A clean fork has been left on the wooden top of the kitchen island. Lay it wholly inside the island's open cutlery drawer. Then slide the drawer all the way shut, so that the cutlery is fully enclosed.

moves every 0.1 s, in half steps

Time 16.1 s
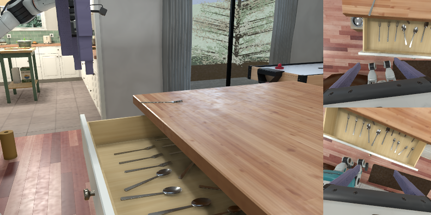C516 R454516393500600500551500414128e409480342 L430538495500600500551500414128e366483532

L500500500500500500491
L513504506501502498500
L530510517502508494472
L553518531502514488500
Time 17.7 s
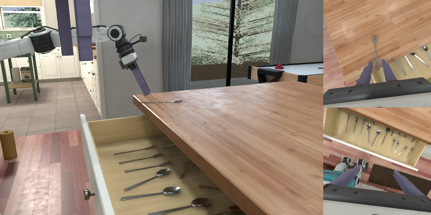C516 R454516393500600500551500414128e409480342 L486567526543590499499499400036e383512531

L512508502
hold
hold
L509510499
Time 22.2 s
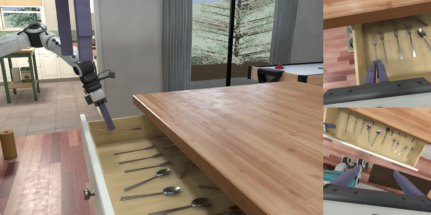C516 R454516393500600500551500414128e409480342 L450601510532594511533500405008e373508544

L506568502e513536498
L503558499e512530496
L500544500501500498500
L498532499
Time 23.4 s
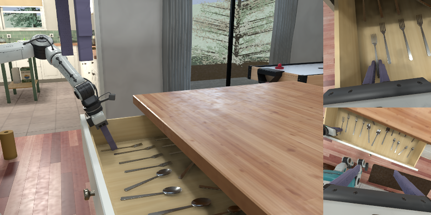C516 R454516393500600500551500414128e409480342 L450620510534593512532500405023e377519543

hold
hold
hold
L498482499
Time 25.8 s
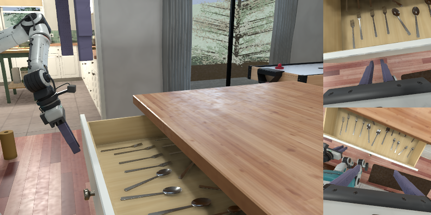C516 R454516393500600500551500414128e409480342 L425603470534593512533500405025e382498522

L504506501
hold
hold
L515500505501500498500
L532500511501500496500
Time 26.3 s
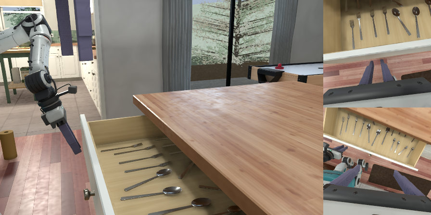C516 R454516393500600500551500414128e409480342 L427604471534593512532500405025e382499522

L544500515502500494500
L555500519503500492500
L581502528505500487500e506512496
L598502534506500483500e507512492
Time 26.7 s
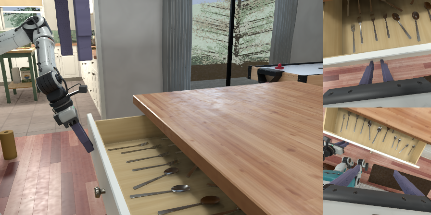C516 R454516393500600500551500414128e409480342 L438604475539591514532500405025e383502522

L608502537506500483500e511522491
L610500537506500481500
L608500537506500481500e514548503
L606500536506500481500e513556505
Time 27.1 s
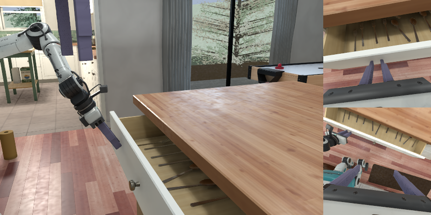C516 R454516393500600500551500414128e409480342 L462604483551584518532501405025e386509521

L606500536505500480500e515562501
L602500535504500482500e512558496
L587500530505500485500e509556492
L568500523504500489500e508548490
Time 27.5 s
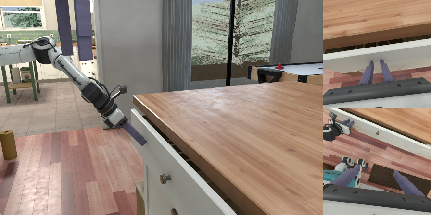C516 R454516393500600500551500414128e409480342 L484604490561576521533500405025e389522519

L549500517
L538500513
L531500508
L523500506501500498500
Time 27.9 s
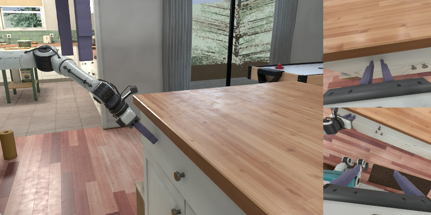C516 R454516393500600500551500414128e409480342 L493605493563575522533500405025e390528516

L511500504
hold
hold
L494500498499500502540
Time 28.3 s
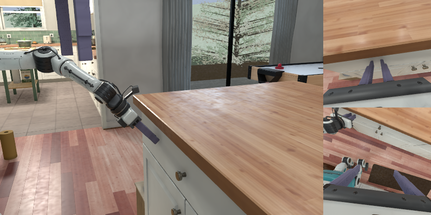C516 R454516393500600500551500414128e409480342 L493604494563575522532500405025e391529515

L477502492499500504540
L453504484496500507540
L439500479496500511540e492470523
L436502478496500511540e490468522
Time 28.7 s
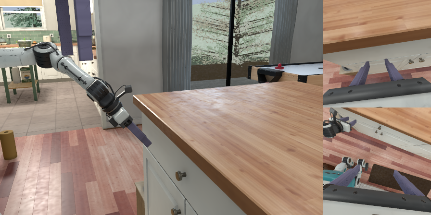C516 R454516393500600500551500414128e409480342 L483605490558579520532500405065e389525520

L438504479496500511540
L450504485496500511540
L468500487497500508540
L483500494499500504540
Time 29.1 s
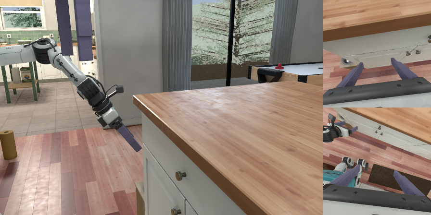C516 R454516393500600500551500414128e409480342 L474605487553583518532500405105e388521523

L494500498499500502522
hold
hold
hold
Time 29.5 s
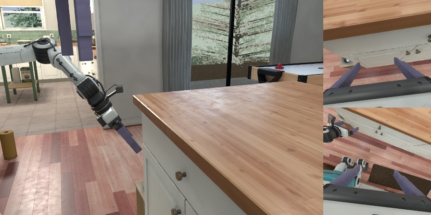C516 R454516393500600500551500414128e409480342 L473605487553583518532500405127e388521523

hold
hold
hold
hold
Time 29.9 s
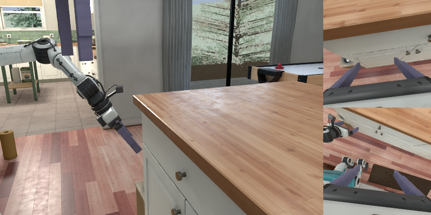C516 R454516393500600500551500414128e409480342 L473605487553583518532500405127e388521523

hold
hold
hold
hold
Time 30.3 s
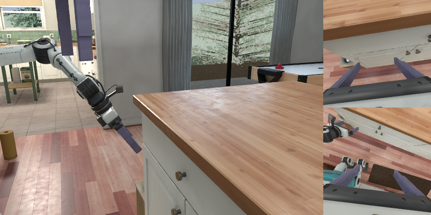C516 R454516393500600500551500414128e409480342 L473605487553583518532500405127e388521523

done
